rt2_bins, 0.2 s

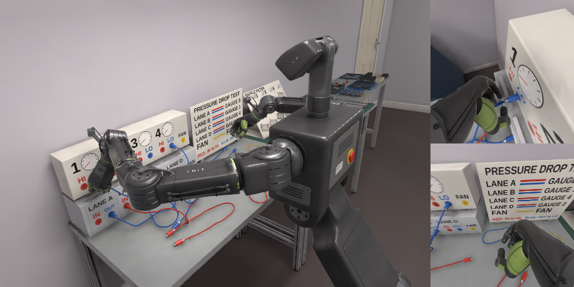R 487 -192 186, 12 58 -81, 94 -33 -10, 4, tips 18 33 106, 18 61 108, 6 43 74, -10 40 67, -21 39 60. L 639 391 182, 47 -37 -80, 0 -91 42, 9, tips 17 -29 107, 17 -64 108, 6 -43 73, -10 -40 65, -22 -39 59. Base. Camera -299 785 738, 62 -66 -42, -75 -66 -6

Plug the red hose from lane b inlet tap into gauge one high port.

0 128 128 128 128 128 128 244 128 128 128 128 128 128 128 128 128 128 128 128 128 128 128 104 115 143 128 128 128 230 128 128 128 128 128 128 128 128 128 128 128 128 128 128 128 128 128 128
